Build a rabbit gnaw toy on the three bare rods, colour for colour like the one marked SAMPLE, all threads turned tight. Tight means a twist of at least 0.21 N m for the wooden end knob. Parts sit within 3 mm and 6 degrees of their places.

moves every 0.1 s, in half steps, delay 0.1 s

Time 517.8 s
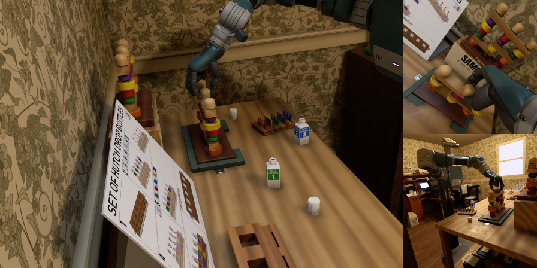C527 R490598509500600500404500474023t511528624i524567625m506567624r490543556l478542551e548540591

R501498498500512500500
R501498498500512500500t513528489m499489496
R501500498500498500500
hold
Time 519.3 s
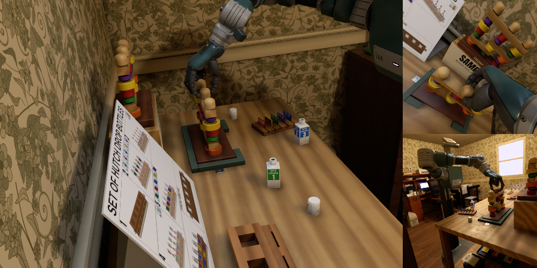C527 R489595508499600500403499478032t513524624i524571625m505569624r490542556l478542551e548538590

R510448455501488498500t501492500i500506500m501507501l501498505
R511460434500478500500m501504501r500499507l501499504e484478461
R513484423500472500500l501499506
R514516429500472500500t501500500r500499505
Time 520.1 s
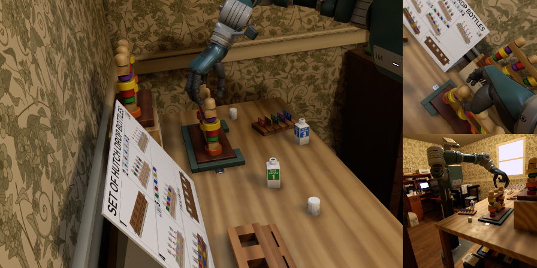C527 R492596489500600501412500452046t515516624i524577625m506577625r490541566l478539560e542539579

R504516498
R504506498499500502500
hold
hold
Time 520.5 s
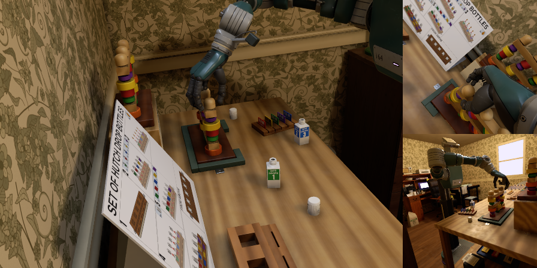C527 R493598488500600500412500452046t515516624i524577625m506577625r490541566l478539560e541540579

hold
R500500500500504500500t500505500i499494500m500494500
R502500501500506500500t500511500i499489500m500489500
R503500500500508500500t500511500i500488500m500488500
R504498498500508500500t500510500i500493500m500495500e499494494
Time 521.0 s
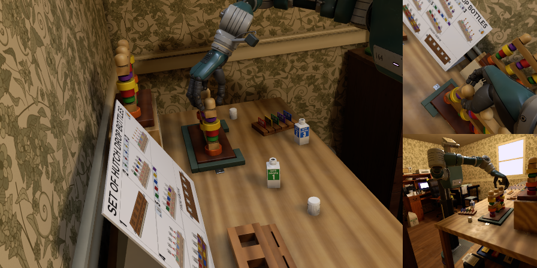C527 R492598489500600500411500454036t515520624i524571625m506571626r490541566l478539560e541540579

R504498498500508500500t500502500i500499499e499494494
R504500498500508500500t501510497i499494498m500494497r500500499l501500499e499494494
R504500498500508500500t502521493i498488496m500488495r500500497l501500497
R502498497500510500500t504529489i498483495m500484493
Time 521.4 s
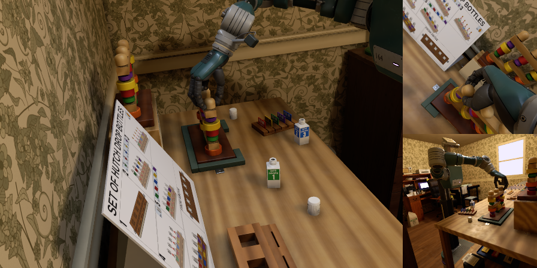C527 R493598489500600500409500459026t515526624i524568625m506567626r490541565l479539560e541539578

R502498497500516500500r500500497l501500497
R504498498500524500500t504529489i497483495m499484493r500500497l501500498
R504498498500526500500l501500498
R503498500502528501500t506529489i497484495m499483493r500500497l500500498
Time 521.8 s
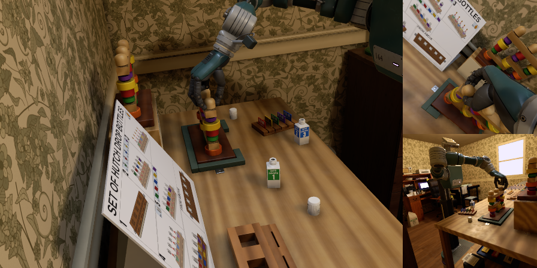C527 R493598489500600500404500472023t513527624i524565625m506566625r490540561l479539556e540538575

R502498501502528501500
R502498501500528500500t509528490i498486495m500484493r500501497l500500498
R503498500500522500500t511526491i497487496m499484494l500501498
R503498500500516500500t512525492i497488496m499485494r500501498
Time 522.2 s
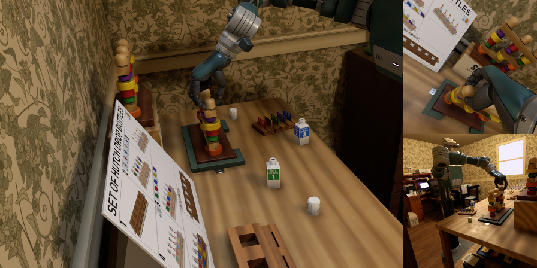C527 R493598488500600500401500488023t510527623i525564625m507566625r490540559l479539554e539537572

R503498500500512500500t512524492i497489496r500501498l500501499
R503498500500510500500t512523493i498489497l500501499
R503498500500498500500t513523493m498486495r500501499
Rt514523493r499502499l500501499
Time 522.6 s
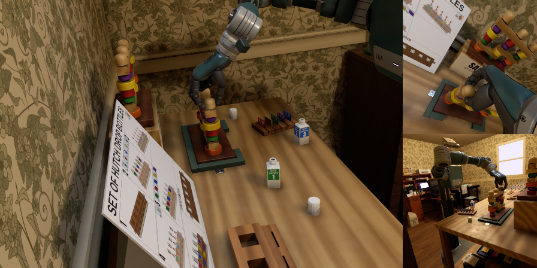C527 R492598489500600500400500496023t510527623i524564625m507566625r490542556l478541552e539537570

hold
R503500495
Ri496487495m500489495
Rt508516495i497491497m500493497
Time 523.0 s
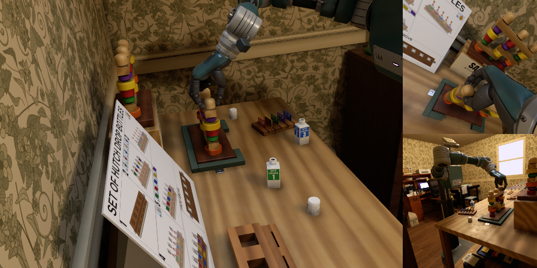C527 R492598489500600500400500494024t513526624i524566625m505564625r489543556l478542551e539537571

Rt502505499i499497499m500498499
Rt500499500i501500500m500501500
Rt500499500i501501500m500501500
R504494498t501498500i500502500m500501500
R502476504500498500500t501498500i500503500m500502500
R500456520500490500500t501495500i500506500m500506500r500499502l500499501
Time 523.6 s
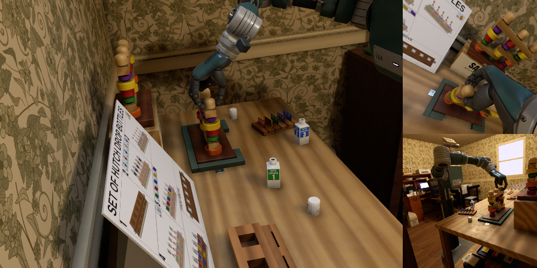C527 R492598489500600500400500494028t513524624i525567625m505567625r489543556l478542551e539537571

R495444558502478501500t501492500i499510500m501511499r500498504l500498504
R490444596502466501500t501493500i499508500m501509500r501496505l501497504e550496602
R488460619500458500500i499504500r500499506l501499505e564510620
R485484624500456500500t501499500r500500504e567526612
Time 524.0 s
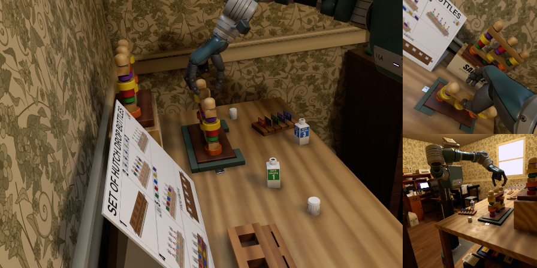C527 R491588499500600500402500480044t514517624i524577625m506577625r490541559l478540554e545535583

R481518619500460500500r500501503l501500503
R477544604503470500500r500500502
R484556567503484500500r500500502l500500502
R492550531500494500500
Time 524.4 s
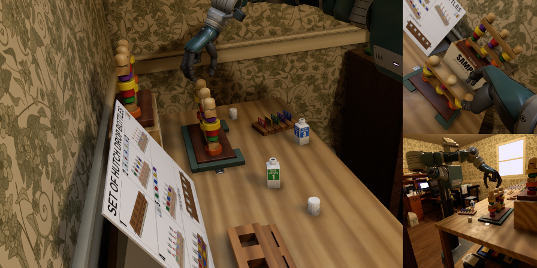C527 R487592526500600500412500453046t515516624i524577625m506578625r490541564l479539558e559544604

R500532507r500499501l500500501
R502516501
hold
hold
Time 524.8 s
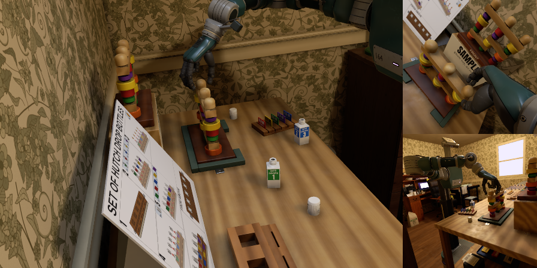C527 R486598528500600500412500452046t515516624i524577625m506578625r490540566l478539559e559546605

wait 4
R502498497
hold
hold
Ri500499500m500499500
R503498500500504500500t500506501i500494500m500494500
R504500501500506500500t500511501i500488500m500488500
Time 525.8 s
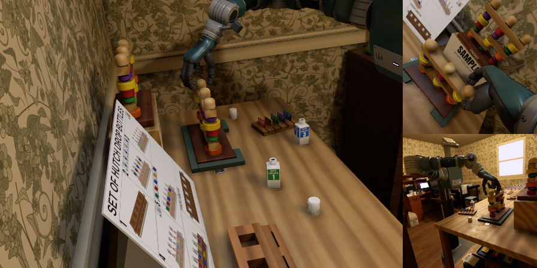C527 R486598528500600500412500453046t515516624i524577625m506577625r490540566l478539559e559546605

R506500499502508501500t500511500i500488500m500488500
R504500498502508501500t500505500i500498500m500496500
R502498497500508500500t501509497i499496498m500496498l501500499
R503498500500508500500t502521494i498490497m500491496r500500497l501500497
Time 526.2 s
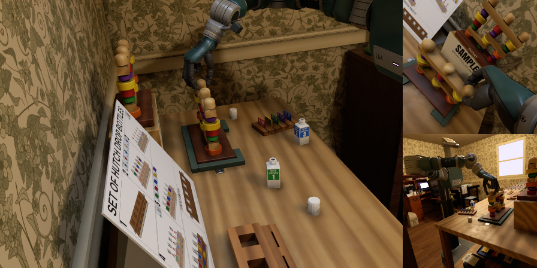C527 R487598528500600500409500457028t514525625i524568626m506568626r490540566l478539559e559546605

R501498498500508500500t504531488i498484495m500485493
R501498498500510500500r500500497l501500497
R501498498500516500500t505531488i497484495m499484494r500500497l501501497e496492495
R502498497500524500500
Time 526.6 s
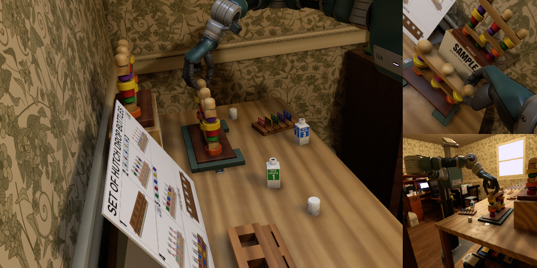C527 R487598528500600500407500464024t514528624i525566625m507567625r490540562l479539556e559546604

R502498497500528500500r500500497l500500498
R501498498500528500500t507530489m500485494r500501497l500500498
R502498501502522501500t509529490i498486496l500500498
R502498501502514501500t511528490i498487496m500486494r500501498l500501498
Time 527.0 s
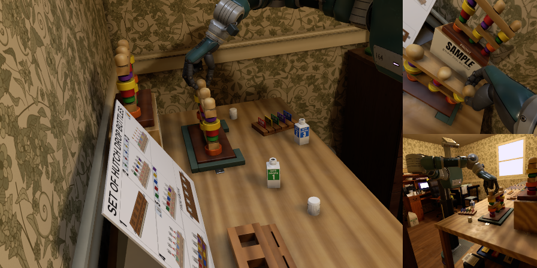C527 R487598528500600500402500481023t509528624i524565625m506567625r490540559l479540553e557545603

R502498501500510500500t512527490i498488496r500501498
R502498501500510500500t512525492i497489497m499487495l500501499
R503498500500500500500r499501499l500501499
Rt513525492r499502499
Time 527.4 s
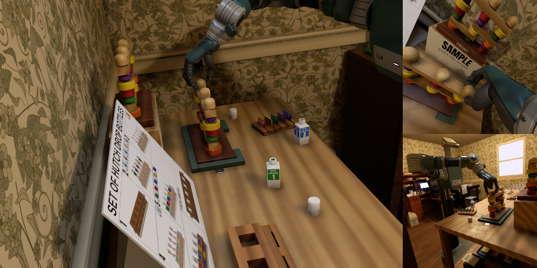C527 R487598528500600500401500487023t510528624i525564625m506567625r490541557l478541551e557544602

hold
Rt513525492
hold
Rt511521493i497490497m500489496
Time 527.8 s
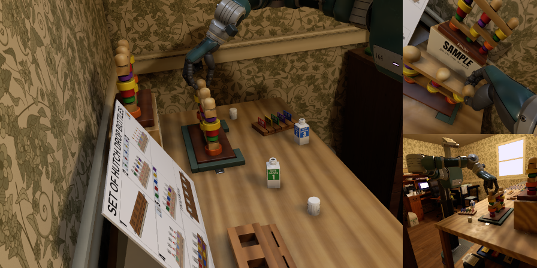C527 R487598528500600500401500484023t512527624i525565625m506567625r490543556l478541551e557545602

R501500498t502509498i499496499m500495499
R501502498t496500500i500501500m500501500
R503500500t496499500
R503498500t497499500i500502500m500502500
R502486497500498500500t499499500i500502500m500502500
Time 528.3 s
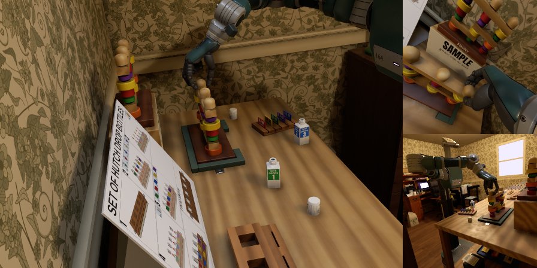C527 R487598528500600500401500485027t512525625i525567626m506568625r490543556l478541551e557545602

R503470492500494500500t500496500i500505500m500504500
R505452476500486500500t502490500i499510500m500509500r500499502l500499501
R505444459502476501500t503491500r500498506l500498505
R507456439502470501500t503495500i499505500m500504500r500499505l500499504
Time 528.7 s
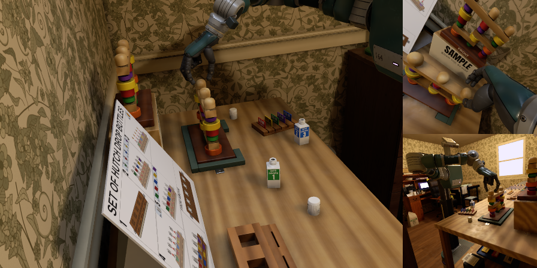C527 R487592526500600500402500478041t512519625i525575626m506575626r490542557l478541551e557543602

R511478427500466500500r500499503l501499506e476486468
R514510429500468500500r500498503
R516536443500472500500r500498503l501499504
R514548463500482500500r500499503
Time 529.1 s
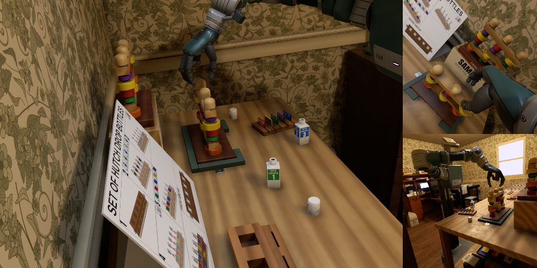C527 R488590512500600500410500457047t514516625i524577626m506577626r490540563l479539558e552540596

R508544481t501501500
R505530493r500501501
R504518498r500501501
Rr500501501
